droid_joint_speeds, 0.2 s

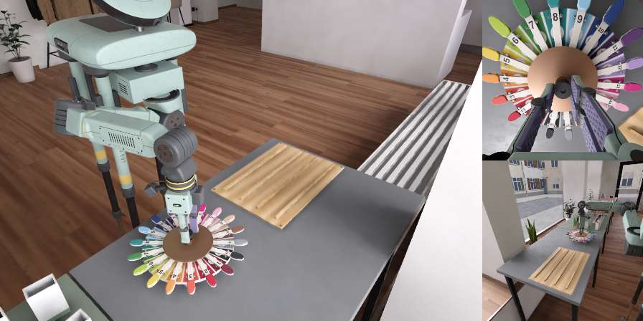R joints 78 115 -85 95 -64 93 158, 676 -228 86, 0 0 -100, -65 76 0, 26. Torso joints 551. Base. Camera 1204 -535 690, -61 57 -55, 68 73 -1

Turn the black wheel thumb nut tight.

[0.01, -0.12, 0.14, 0.00, -0.10, 0.11, 0.52, 0.66, -0.005, 0.000, 0.000, 0.00]
